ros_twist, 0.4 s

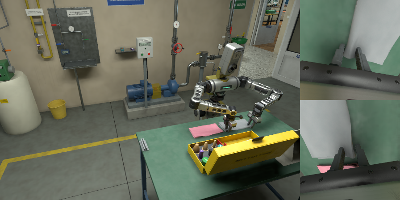R 385 -122 21, -12 10 -99, 99 1 -12, 29. L 387 97 16, -12 -10 -99, -99 -1 12, 29. Base. Camera 1458 -1076 1037, -84 22 -49, 26 96 -2

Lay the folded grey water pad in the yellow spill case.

right_twist: {linear: {x: 0.000, y: 0.000, z: -0.005}, angular: {x: 0.00, y: 0.00, z: 0.00}}
right_gripper: {position: 0.022}
left_twist: {linear: {x: 0.000, y: 0.000, z: 0.000}, angular: {x: 0.00, y: 0.00, z: 0.00}}
left_gripper: {position: 0.019}
cmd_vel: {linear: {x: 0.000, y: 0.000}, angular: {z: 0.000}}
